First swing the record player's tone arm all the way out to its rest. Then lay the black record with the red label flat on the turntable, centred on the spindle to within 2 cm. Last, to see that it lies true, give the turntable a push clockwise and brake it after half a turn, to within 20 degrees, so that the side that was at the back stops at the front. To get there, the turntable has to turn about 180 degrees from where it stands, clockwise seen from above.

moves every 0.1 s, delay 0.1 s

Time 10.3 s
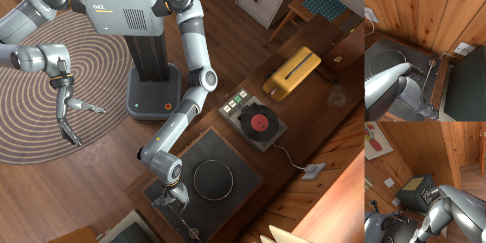C574 R424666294573552455441513420096t517487622i529606624m506607625r482607621e328673366 L482711235449572453415449514084t517500625i528401626m506399625r482397621e513690344

L542496532506498501500t500499500i500499500r500502500
L543499532506498502500t500489502i500504501m500502500r500504500
L543500533506498502500t500498500i500502500m500503500e530508521
L542500533506498501500t500495501i500505501r500504500e529506522
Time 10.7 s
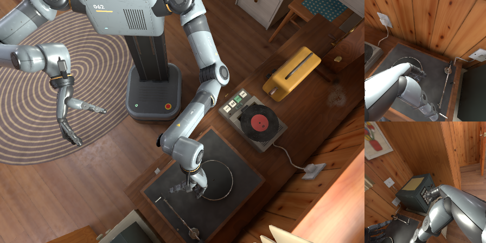C574 R424666294573552455441513420096t517487622i529606624m506607625r482607621e328673366 L499708249449574457416446507088t517504624i529399625m506399624r483400621e525695352

L542500532507498501500t500507499i500496498m500502500r500502500e526504522
L543500532507498501500t500503499i500496498m500504500r500503500
L543500532506498501500t500503499i501495498
L543501533506498501500t500498499i500499498m500505500r500504500e532492527
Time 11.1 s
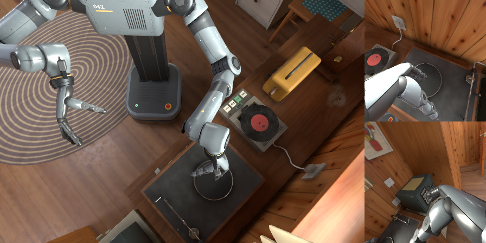C574 R424666294573552455441513420096t517487622i529606624m506607625r482607621e328673367 L517708263449577462417444499083t517504624i528406627m506403624r483404621e537697362

L543501533507498501500t500497499i500502498e540479532
L543500533506498502500t500496500i500504498m500504500r500504500e540472534
L542499532506498502500t500495500i500499499e536467535
L541499532506498501500t500494500i500503499m500503500r500503500e530466535
